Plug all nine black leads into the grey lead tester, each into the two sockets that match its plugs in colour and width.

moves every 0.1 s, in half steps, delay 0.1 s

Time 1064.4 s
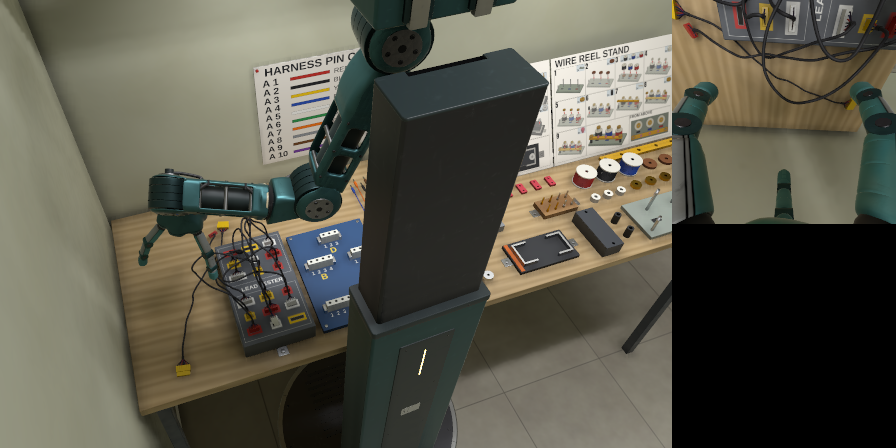C548 R419745446487599496488494401148t500416652i573542653m428542652e488698444

hold
hold
hold
R497500508500494500500t500502500i499499500m502499500
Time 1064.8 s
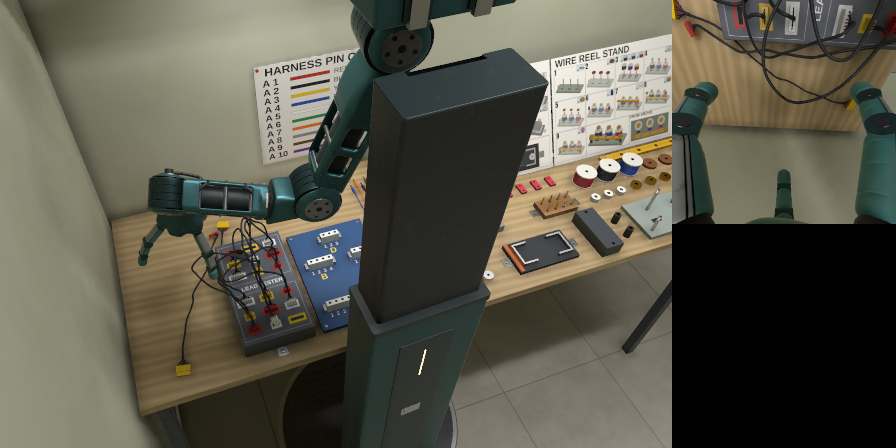C548 R418745446487599496488494401148t500416652i573542653m428542652e488698444

R495500517500488500500t500508500i494496500m507496500
R495500528500484500500t500512500i490494500m511494500
R494500533502482500500t500511500i491495499m510494500
R494500533504482501500t500507500i491495499m510494500
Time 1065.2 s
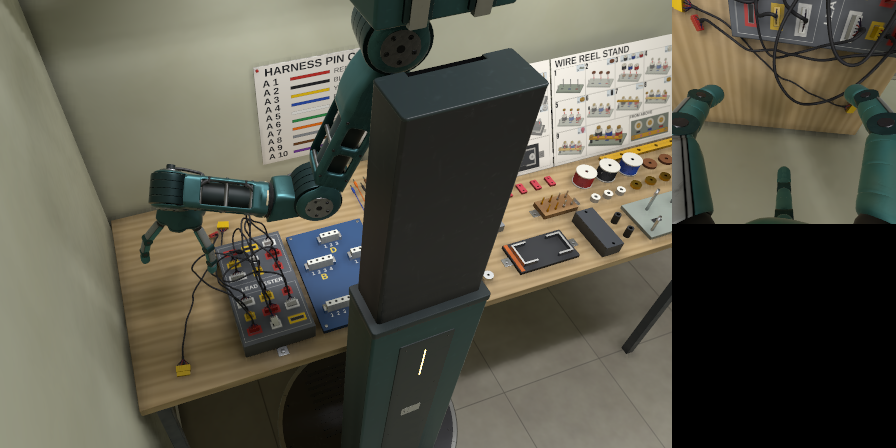C548 R417745449487599495495494400135t500424653i566538653m435538653e488699445

R496500534504482499500t500505500i491495500m510494500
R496502534502482498500t500505500i490494500m510494500
R496504534502482498500t500506500i489494500m510494500
R498506534504482499500t500507500i490494500m510494500
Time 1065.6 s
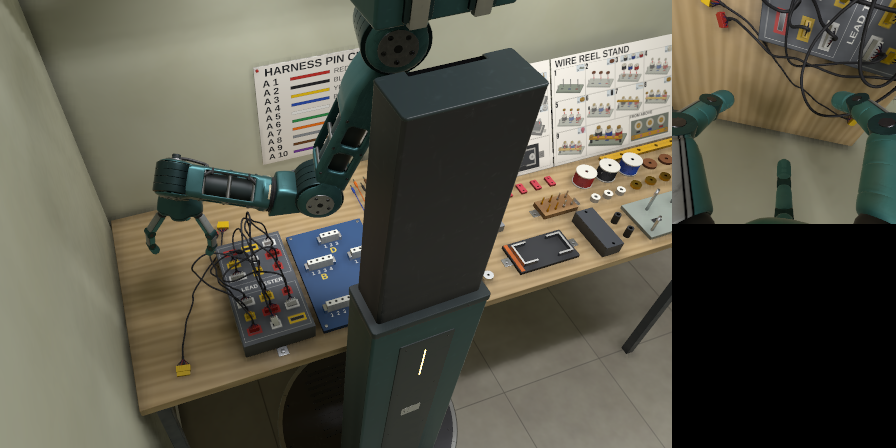C548 R416745456489599495509496401110t500434653i554531653m448530653e489699448

R500506533504482499500t500508500i490494500m510494500
R500508533502482498500t500509500i490494499m510494497
R502510533502484498500t500509500i490494494m510494491
R502512533504484499500t500509500i490494490m510494488
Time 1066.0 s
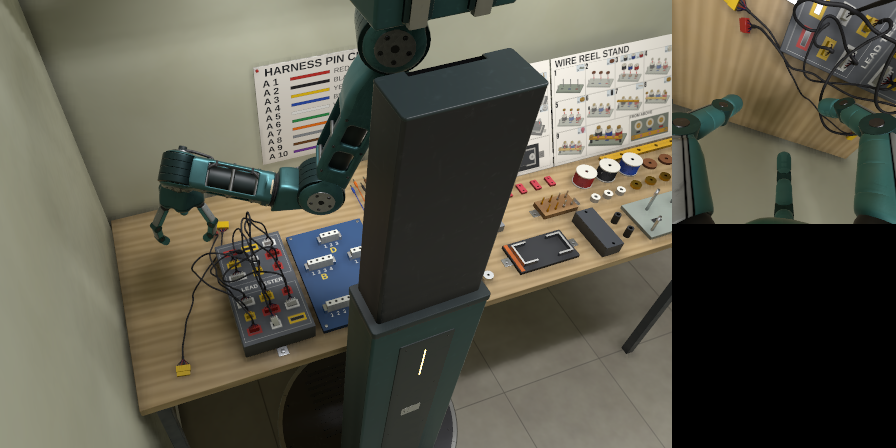C548 R416746464491599496523498403084t500443653i542524652m460523652e491700450

R502512531504484499500t500510500i489494486m510494488
R502512531502484498500t500512493i490494490m510494492
R502514531503484496500t500512488i492495494m503498496
R502516531503484496500t500512486i498499499m502499499
